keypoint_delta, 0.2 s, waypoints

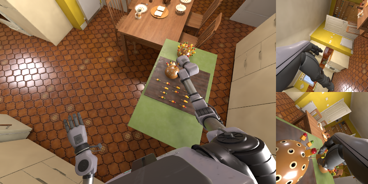R 375 717 516, 27 88 40, -42 -26 87, 2, tips 14 34 124, 21 56 125, 5 45 63, -12 43 56, -28 40 51. L -355 580 -4, -63 61 49, -1 62 -78, 96, tips 15 12 123, 26 -105 124, 5 -106 125, -16 -106 122, -40 -102 103. Base. Camera 840, 0 95 31, 100 0 0

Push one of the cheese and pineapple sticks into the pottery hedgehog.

R500502499496499504500502496t507526489i498475487m500500501r500500500l500500500 L500500500m500500500 B500500500
